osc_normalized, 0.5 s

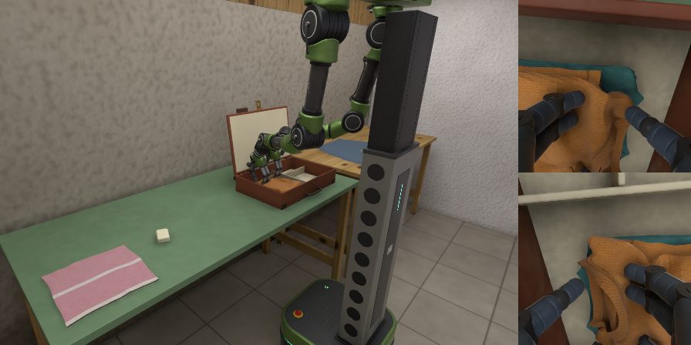R 504 -44 63, -5 8 -100, -100 -1 5, 39, tips 0 -29 145, 12 27 147, -12 27 146. L 493 64 61, -5 -8 -100, 100 0 -5, 42, tips 0 29 146, 12 -27 147, -12 -33 146. Base. Camera -514 1168 665, 63 -69 -35, -73 -68 2

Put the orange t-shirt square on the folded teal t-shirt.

[-0.016, -0.050, 0.310, 0.014, -0.060, 0.000, 0.38, 0.000, 0.000, 0.000, 0.000, 0.000, 0.000, 0.000, 0.000, 0.000, -0.006, 0.047, 0.311, -0.022, -0.065, 0.001, 0.38, 0.000, 0.000, 0.000, 0.000, 0.000, 0.000, 0.000, 0.037, 0.000, 0.000, 0.000, 0.000]
